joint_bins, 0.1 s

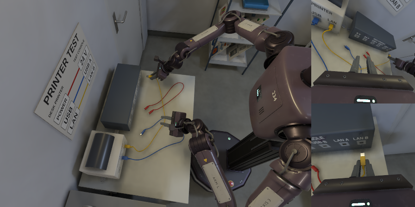R joints 58 58 -81 93 -31 -32 -78, 619 -289 59, 63 0 -77, 0 -100 0, 14. L joints 37 49 -58 125 -32 -52 -59, 507 48 174, 70 -34 -62, -1 -88 48, 21. Torso joints 810. Base. Camera 491 409 1027, 7 -47 -88, -99 -15 0

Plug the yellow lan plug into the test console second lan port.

128 127 128 126 128 129 128 0 128 128 128 128 128 128 128 48 128 128 128 128
